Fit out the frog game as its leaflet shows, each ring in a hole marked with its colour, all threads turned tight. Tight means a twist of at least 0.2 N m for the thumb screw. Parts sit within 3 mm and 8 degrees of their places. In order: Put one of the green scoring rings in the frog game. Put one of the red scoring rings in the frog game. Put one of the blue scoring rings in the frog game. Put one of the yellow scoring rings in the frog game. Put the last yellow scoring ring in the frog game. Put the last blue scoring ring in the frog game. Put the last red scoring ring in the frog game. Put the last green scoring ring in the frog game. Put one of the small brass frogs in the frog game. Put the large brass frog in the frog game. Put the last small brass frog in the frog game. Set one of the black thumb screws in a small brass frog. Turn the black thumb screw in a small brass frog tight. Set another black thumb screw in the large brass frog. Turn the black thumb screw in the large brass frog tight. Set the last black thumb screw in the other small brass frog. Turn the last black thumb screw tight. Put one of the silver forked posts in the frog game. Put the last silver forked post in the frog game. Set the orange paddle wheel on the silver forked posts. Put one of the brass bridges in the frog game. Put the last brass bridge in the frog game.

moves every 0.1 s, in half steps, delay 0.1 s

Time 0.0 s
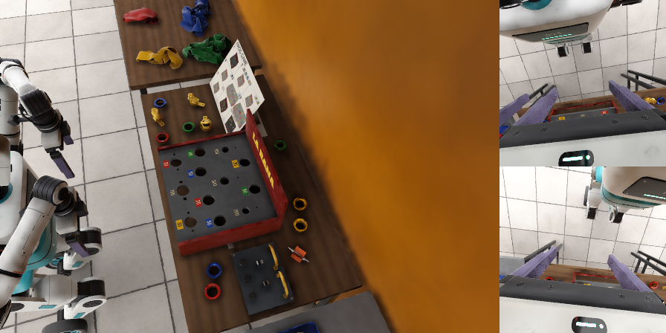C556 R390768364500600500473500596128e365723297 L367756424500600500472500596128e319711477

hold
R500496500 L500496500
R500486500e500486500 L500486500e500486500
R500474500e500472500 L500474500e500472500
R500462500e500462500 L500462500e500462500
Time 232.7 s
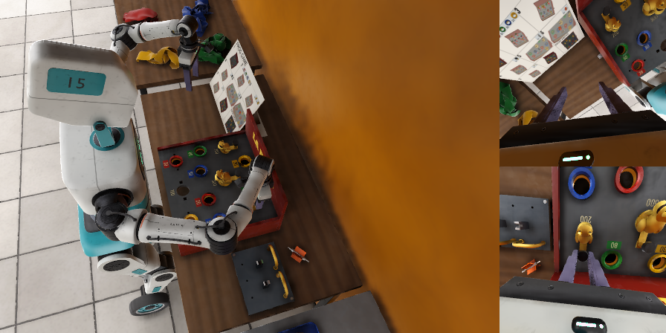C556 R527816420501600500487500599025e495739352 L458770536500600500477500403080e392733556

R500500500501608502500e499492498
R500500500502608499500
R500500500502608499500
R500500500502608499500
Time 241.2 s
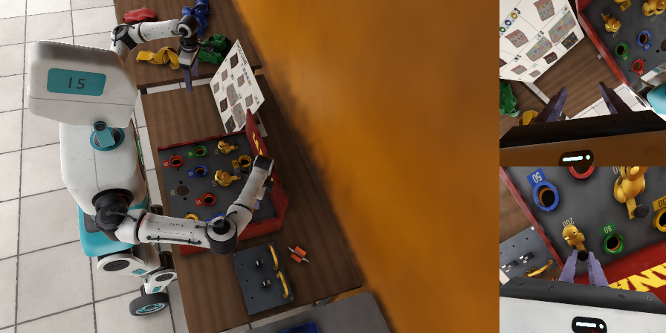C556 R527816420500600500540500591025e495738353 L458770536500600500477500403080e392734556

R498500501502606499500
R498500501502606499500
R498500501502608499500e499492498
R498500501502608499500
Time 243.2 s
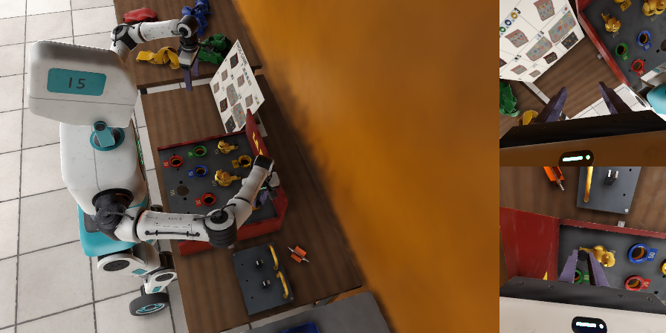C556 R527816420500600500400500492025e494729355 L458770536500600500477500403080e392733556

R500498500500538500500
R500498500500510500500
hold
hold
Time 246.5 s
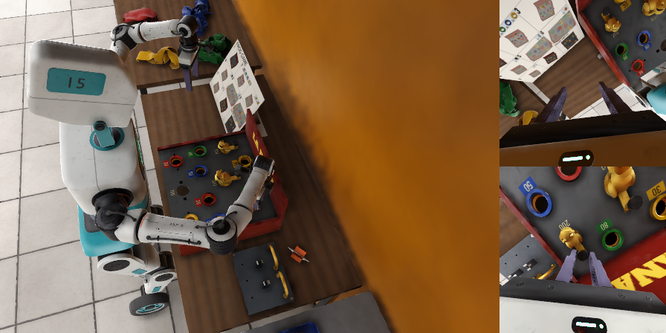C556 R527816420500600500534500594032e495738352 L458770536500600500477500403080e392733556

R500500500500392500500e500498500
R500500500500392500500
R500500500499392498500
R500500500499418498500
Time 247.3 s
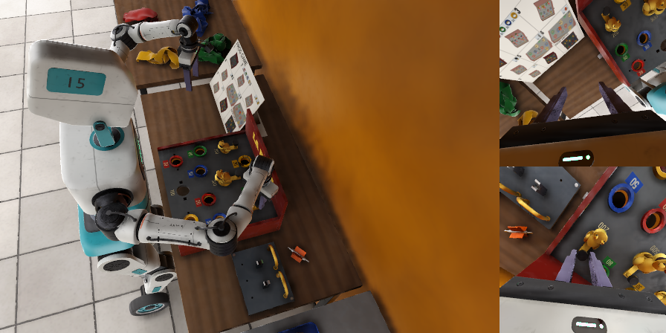C556 R527816420500600501425500566032e495739352 L458770536500600500477500403080e392733556

hold
hold
hold
hold
hold
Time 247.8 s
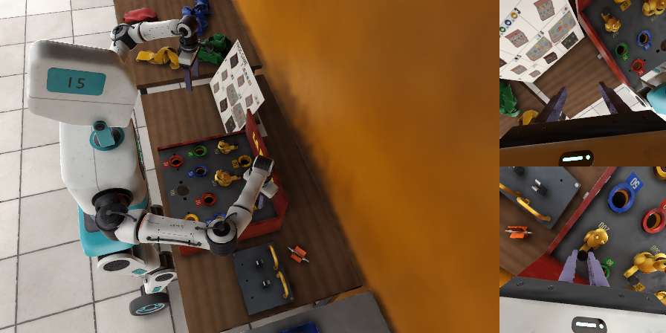C556 R527816420500600500425500566025e495739352 L458770536500600500477500403080e392733556

R500500500500524500500
R500500500500568500500
R500500500500598500500
R500500500500606500500e500492503
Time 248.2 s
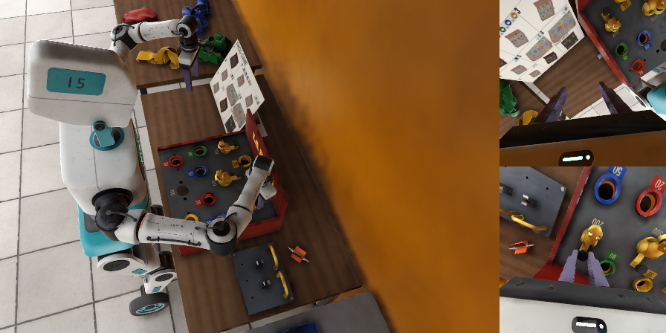C556 R527816420501600500451500587025e495739352 L458770536500600500477500403080e392733556

R500500500501608502500
R500500500501608502500
R500500500500608500500
R500500500500608500500
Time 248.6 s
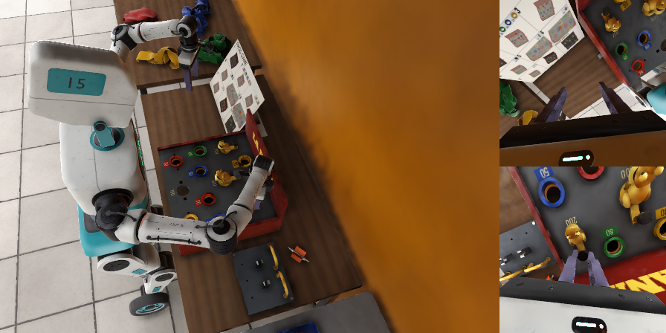C556 R527816420500600500531500595025e495738352 L458770536500600500477500403080e392734556

R500500500500606500500e500490503
R500498500502606499500
R500498500502608499500
R500498500502608499500
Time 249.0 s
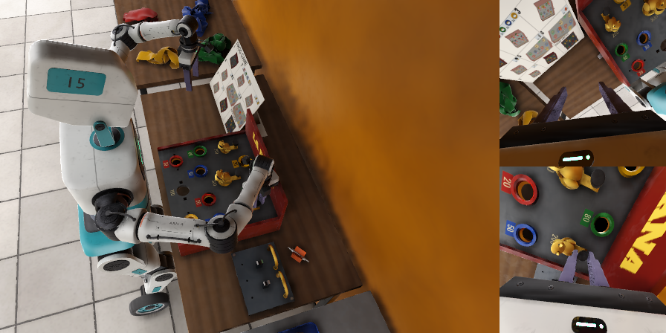C556 R527816420500600500590500543025e495737353 L458770536500600500477500403080e392733556

R500498500502608499500
R500498500502608499500
R500498500500606500500e498488501
R500498500500606500500
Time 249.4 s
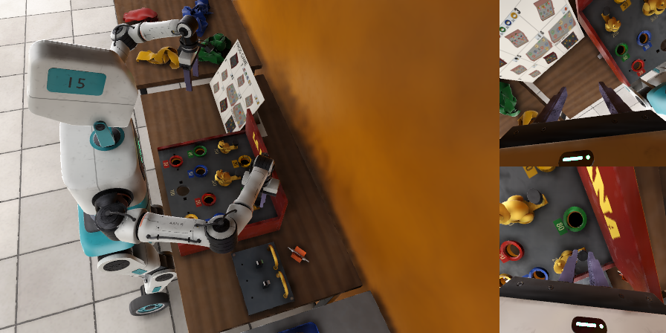C556 R527816420500600500593500462025e495736353 L458770536500600500477500403080e392733556

R500498500500608500500
R500498500500608500500
R500498500500608500500
R500498500500608500500e498490501
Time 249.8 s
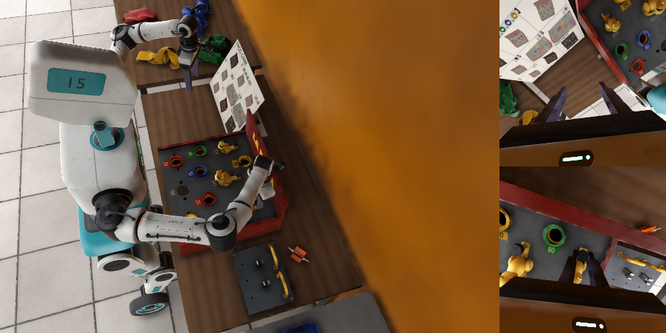C556 R527816420500600500536500407025e495735353 L458770536500600500477500403080e392733556

R500498500500608500500
R500498500502608499500
R500498500502608499500
R500498500500608500500e498486504
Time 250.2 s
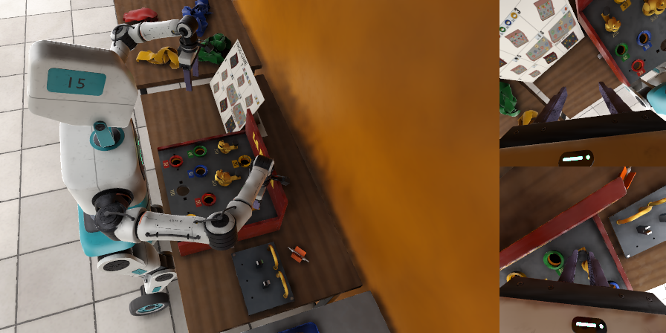C556 R527816420500600500456500410025e495733354 L458770536500600500477500403080e392733556

R498498501501606502500
R498498501502606499500
R500498500500608500500
R500498500500608500500
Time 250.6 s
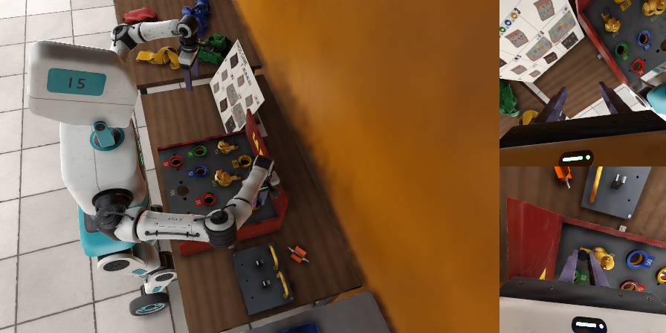C556 R527816420500600500404500471025e495731354 L458770536500600500477500403080e392734556

R500498500500582500500
R500498500500540500500
hold
hold
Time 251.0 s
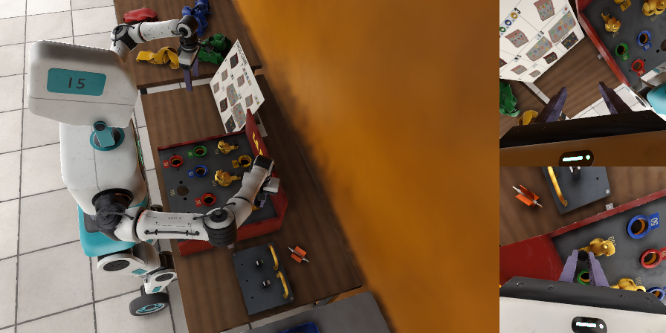C556 R527816420500600500402500519025e494730355 L458770536500600500477500403080e392734556

R500498500500500500510
R500498500500500500507
hold
hold
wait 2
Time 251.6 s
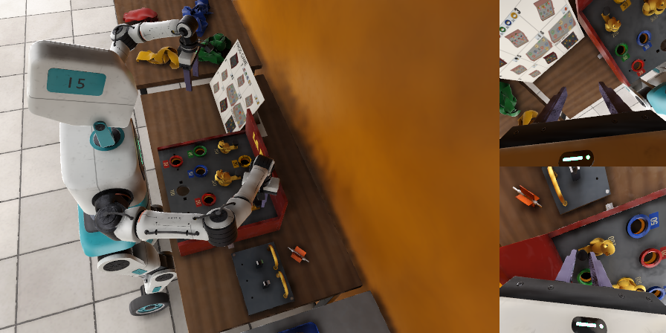C556 R527816420500600500402500519032e494729355 L458770536500600500477500403080e392734556

R500500500500492500500
R500500500500458500500
R498500501500420500500e499502496
R498502501500404500500
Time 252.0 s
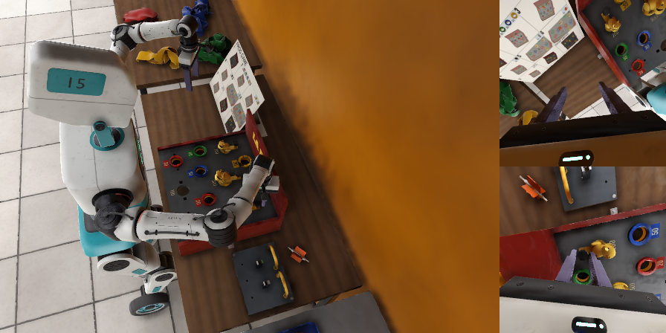C556 R527816420500600500400500497032e494730355 L458770536500600500477500403080e392734556

R500502500500400500500
R502500499500400500500
R502500499500400500500
R500500500500400500500
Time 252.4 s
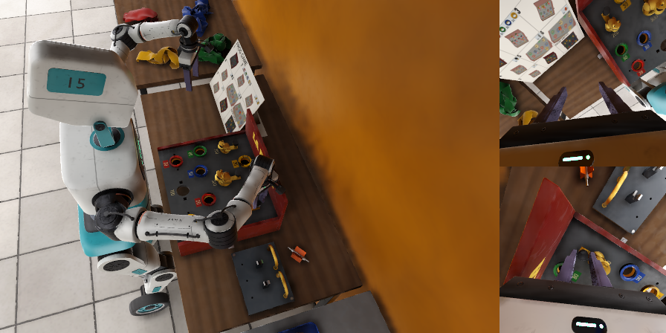C556 R527816420500600500437500422032e495732354 L458770536500600500477500403080e392733556

R500500500500402500500
R499500498499402498500e500498500
R500500500499400498500
R498500501500400500500
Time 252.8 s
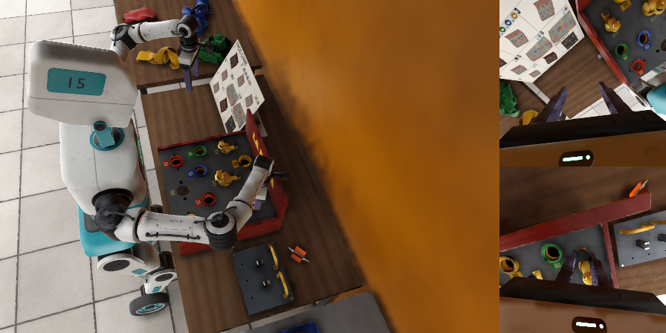C556 R527816420500600500498500400032e495733354 L458770536500600500477500403080e392733556

R500500500500402500500
R502500499500400500500
R500500500500400500500
R500500500500402500500
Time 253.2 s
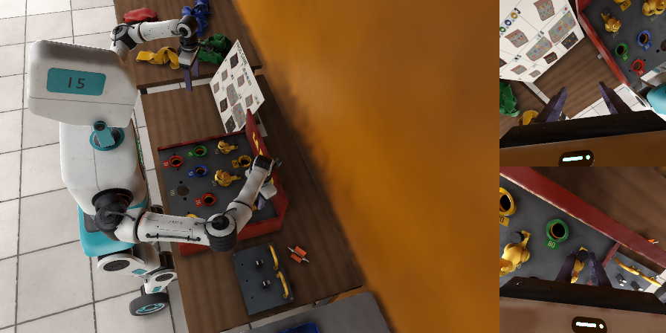C556 R527816420500600500568500427032e495735353 L458770536500600500477500403080e392733556

R500500500500400500500
R500500500500400500500
R500500500500402500500
R500500500500402500500e500500500
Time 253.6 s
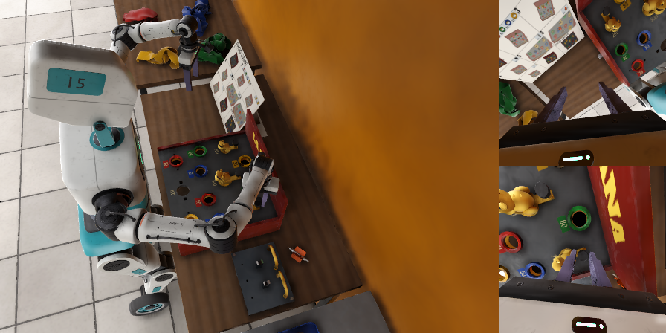C556 R527816420500600500600500493032e495736353 L458770536500600500477500403080e392733556

R500500500500400500500
R498500501500400500500
R500500500500408500500
R500500500500442500500
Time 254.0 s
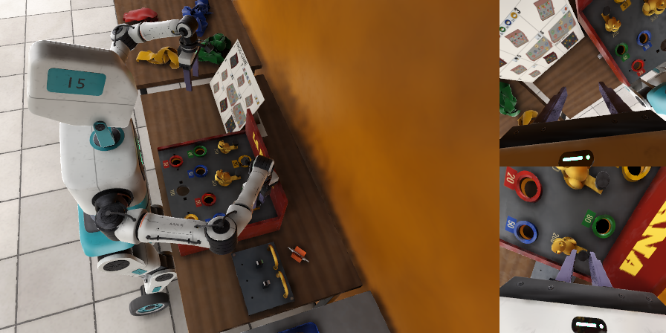C556 R527816420500600501577499564032e495737352 L458770536500600500477500403080e392734556

hold
hold
R500500500500500500468
hold
hold
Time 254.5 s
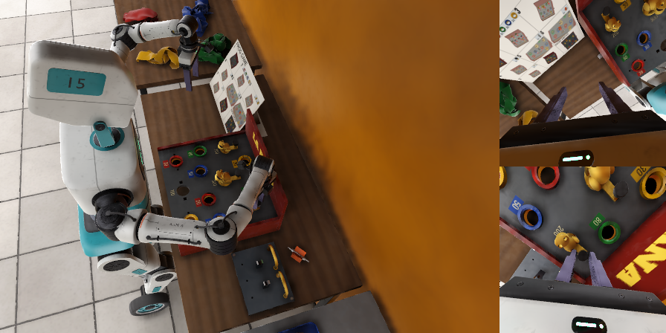C556 R527816420500600501565499576032e495738352 L458770536500600500477500403080e392734556

hold
R500500500500508500500
R500500500500548500500
R500500500500588500500
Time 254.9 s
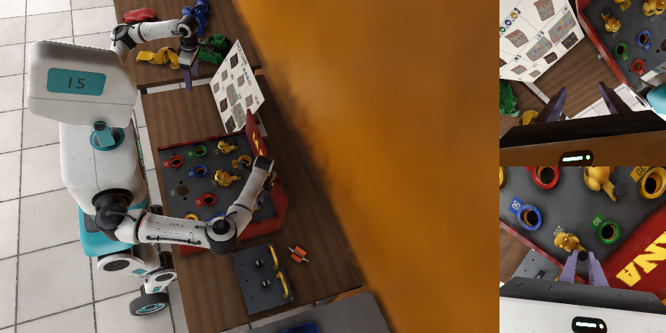C556 R527816420500600501567499574024e495738352 L458770536500600500477500403080e392734556

R500500500500606500500e500490503
R500500500500608500500
R500500500500608500500
R500500500500610500500
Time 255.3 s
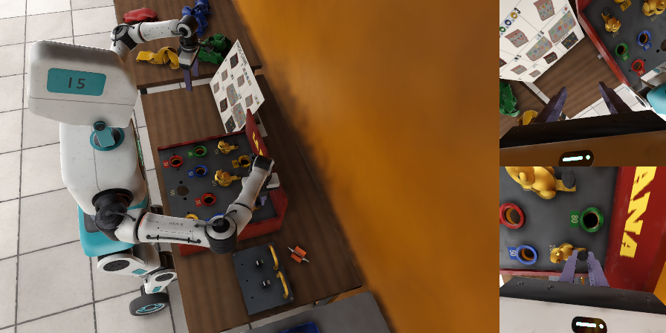C556 R527816420501600500600499510024e495736353 L458770536500600500477500403080e392734556

R499500498501610502500e500488503
R499500498501608502500
R499500498501608502500
R497500500501610502500
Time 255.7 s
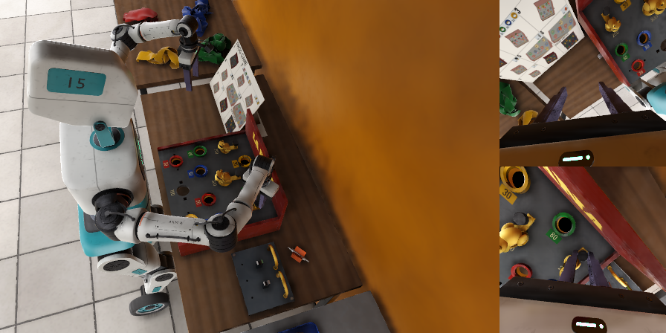C556 R527816420501600500574500433024e495735353 L458770536500600500477500403080e392734556

R497500500501610502500
R497500500501608502500
R498500501501608502500
R498500501501610502500
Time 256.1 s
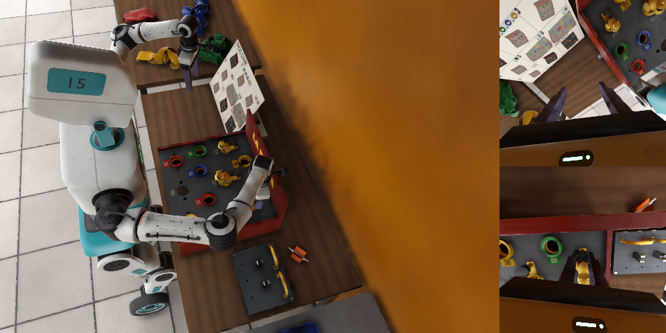C556 R527816420501600500490500401024e495733354 L458770536500600500477500403080e392734556

R498500501501610502500e497488500
R498500501503604500500
R500500500500566500500
hold
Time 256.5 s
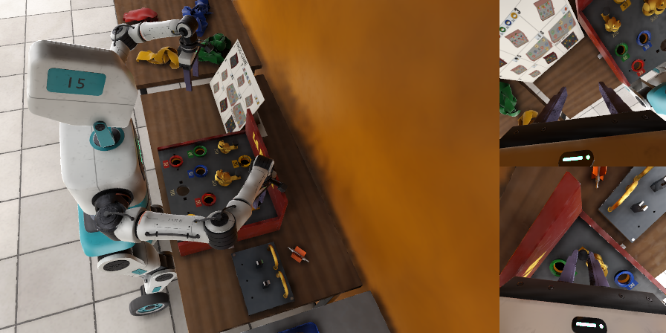C556 R527816420501600501424501435025e495731354 L458770536500600500477500403080e392733556

R502500499500506500500
hold
hold
R502500499500518500500
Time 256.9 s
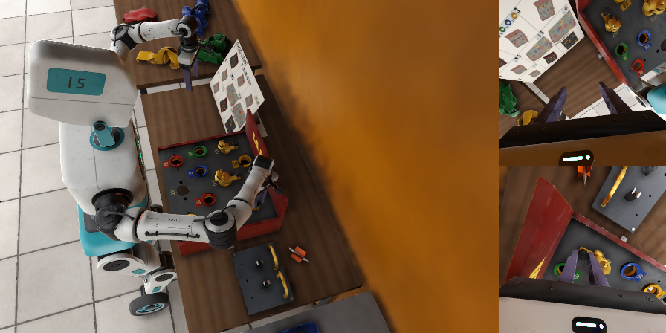C556 R527816420500600500422500438024e495731354 L458770536500600500477500403080e392733556

R502500499500534500500
R500500500500526500500
R500500500
hold
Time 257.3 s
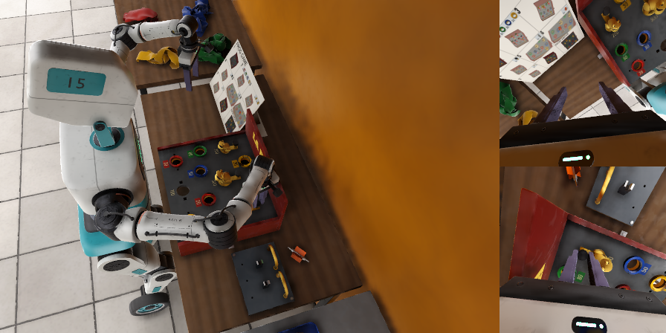C556 R527816420500600501413501450024e495731354 L458770536500600500477500403080e392733556

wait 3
R500502500
hold
hold
R500502500500520500500
R500502500500534500500
R500502500500526500500
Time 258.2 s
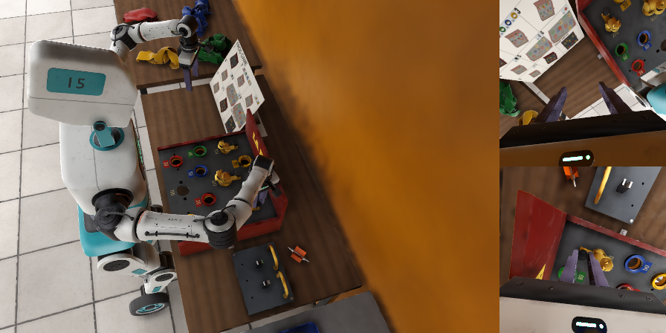C556 R527816420500600500410501456024e495731354 L458770536500600500477500403080e392733556

hold
hold
R500502500500546500500
R500502500500584500500
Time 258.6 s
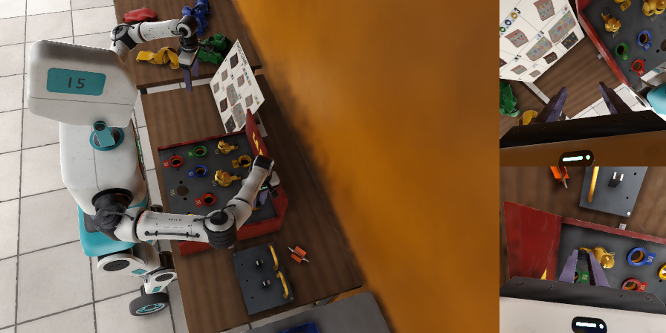C556 R527816420500600500405501469025e495731354 L458770536500600500477500403080e392733556

R500504500500562500500
hold
hold
hold
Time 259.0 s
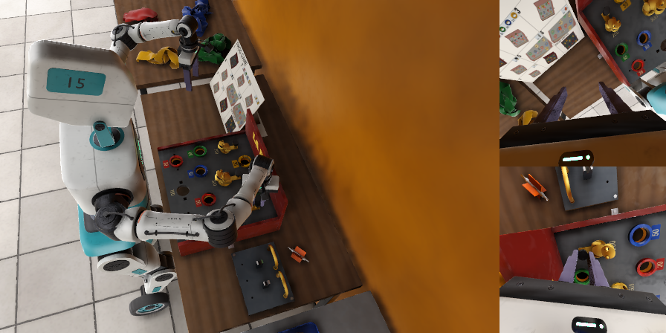C556 R527816420501600500400501504024e495730354 L458770536500600500477500403080e392733556

R500504500501504502513
hold
hold
R500500500500500500500
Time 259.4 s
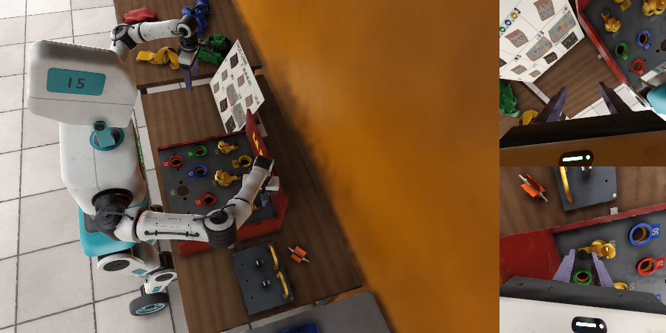C556 R527816420500600501400500505037e495730354 L458770536500600500477500403080e392733556

R500488500e498486504
R500468500
R500456493500498500507
R502452479498496501500
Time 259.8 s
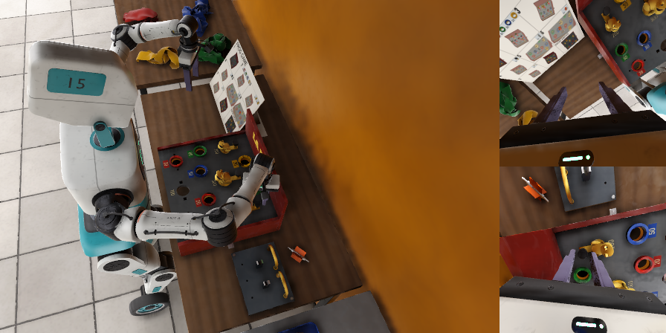C556 R527812420500600501400500505045e494728354 L458770536500600500477500403080e392734556

R503462456498492501500
R504480430500488500500
R505500408500484500500
R506516392500482500500
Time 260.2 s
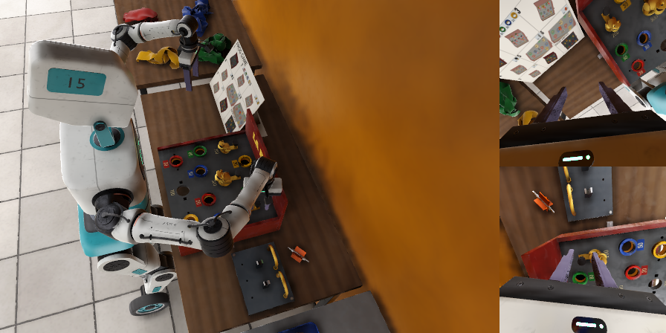C556 R528806405500600500400500496044e490725341 L458770536500600500477500403080e392734556

R507528387500480500500
R507536387498478501500
R506544392498480501500
R506552402498482501500
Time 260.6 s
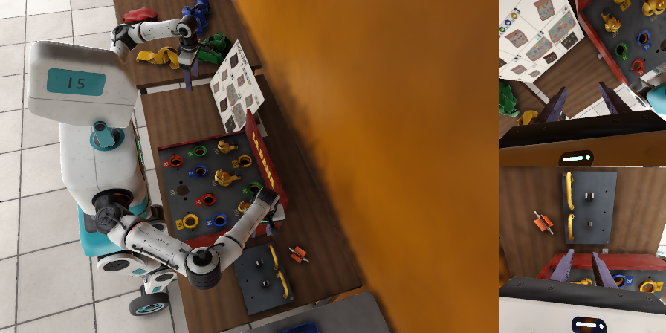C556 R529812383500600501402500482044e485729326 L458770536500600500477500403080e392734556

R504558420498484501500e475520459
R504564448500488500500
R502560472499494498500
R501548487499498498500
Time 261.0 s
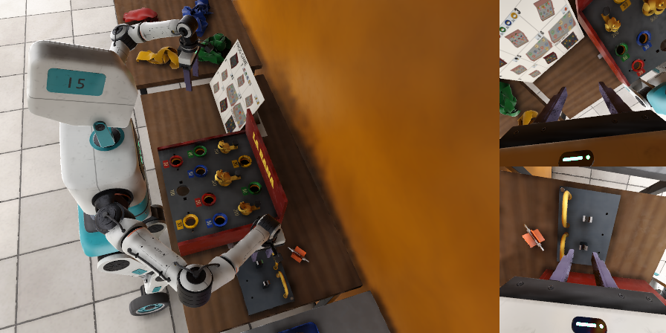C556 R530825368500600501404500472044e480734317 L458770536500600500477500403080e392734556

R500528497
R501512502
hold
hold
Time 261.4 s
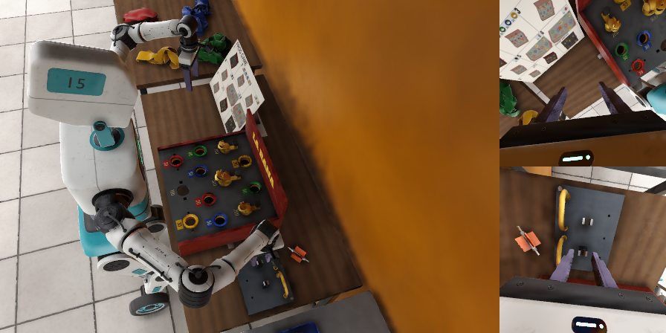C556 R530831367500600500404500471044e480737317 L458770536500600500477500403080e392734556

hold
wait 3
R500520500
R500540500
R499544498
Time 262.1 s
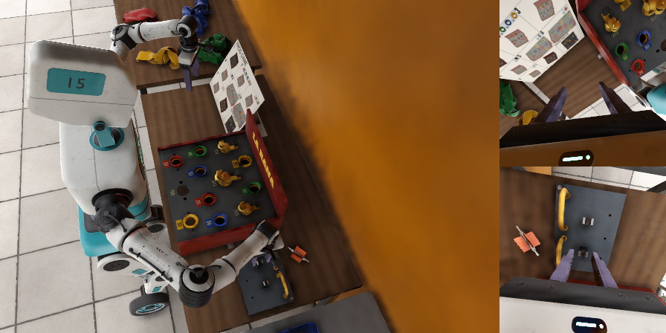C556 R530834367500600500404500471044e480738317 L458770536500600500477500403080e392734556

R500532500
R500518500
hold
hold
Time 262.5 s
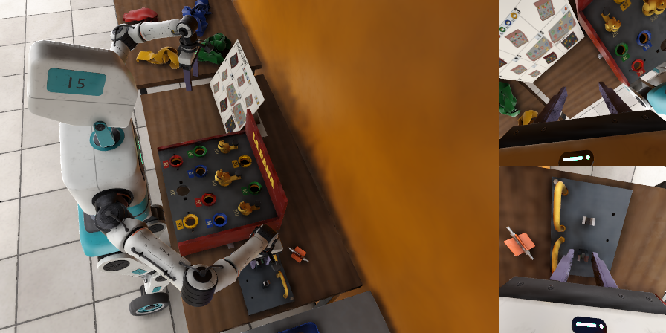C556 R530840367500600500404500471044e482741319 L458770536500600500477500403080e392734556

R500498500500500500460
R500498500500500500460
R500500500500500500460
hold
hold
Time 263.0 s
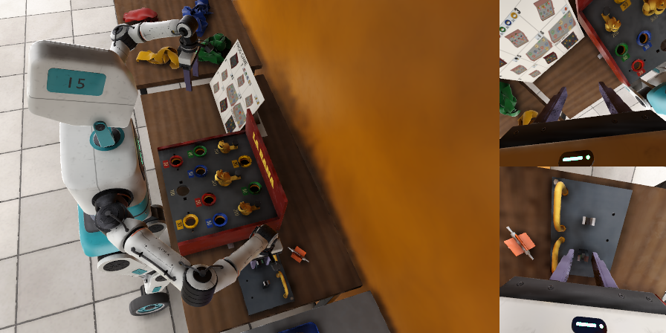C556 R530839367500600500404500471044e482741319 L458770536500600500477500403080e392734556

R500500500500500500475
hold
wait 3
R500494500
R500488500
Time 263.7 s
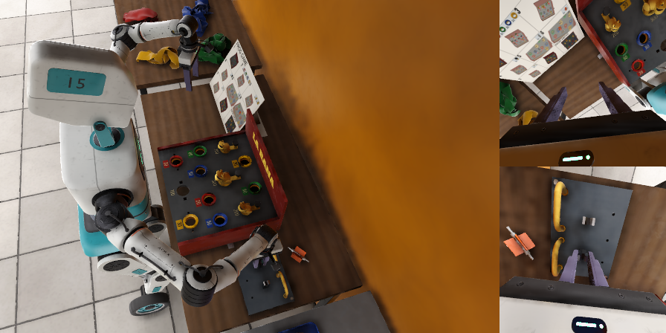C556 R530839367500600500404500471023e482741319 L458770536500600500477500403080e392734556

R500482500
R498478501500498500500
R498466501500494500500
R498452501500488500500
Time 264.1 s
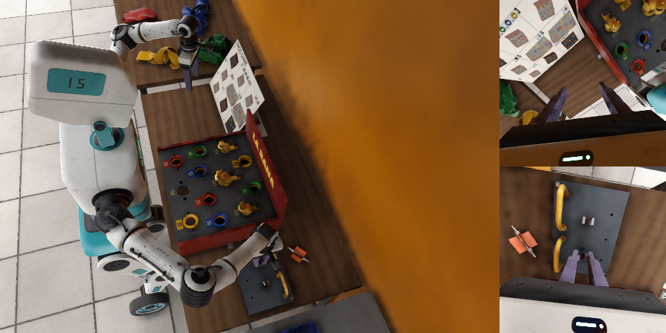C556 R530834367500600500405500469023e481739317 L458770536500600500477500403080e392734556

R491430509498472501500
R481414521498456501500e491466494
R462414537500444500500e490462497
R447426550501434502500
